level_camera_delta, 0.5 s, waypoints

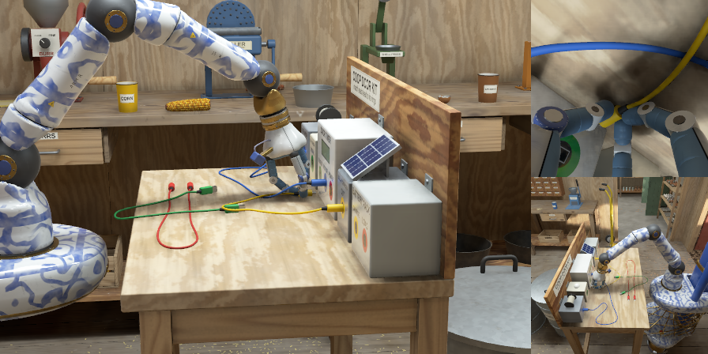R 66 461 1796, 31 95 8, -36 4 93, 7, tips 0 -15 145, 7 8 142, -6 8 142. Base. Camera 474, 0 23 97, 100 1 0

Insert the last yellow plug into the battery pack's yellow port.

R485470500500500501493t500513494i491491494m508491494 B500500500
